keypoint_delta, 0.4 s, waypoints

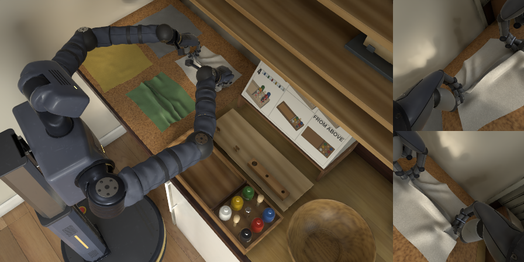R 99 1315 995, 5 100 7, 64 -8 77, 0, tips 16 42 122, 23 56 125, 6 54 124, -10 43 56, -22 42 51. L -18 1315 1151, 7 100 4, -86 8 -50, 0, tips 17 -42 122, 24 -57 125, 7 -57 125, -10 -43 56, -22 -42 51. Base. Camera 1332, 0 87 50, 100 0 0

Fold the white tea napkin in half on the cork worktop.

R502475502493500493499500500t500510496i499493498m499494497r500500500l501499501 L501475501496500497496500497t500489496i498507498m499507497r500500500l500500500 B500500500
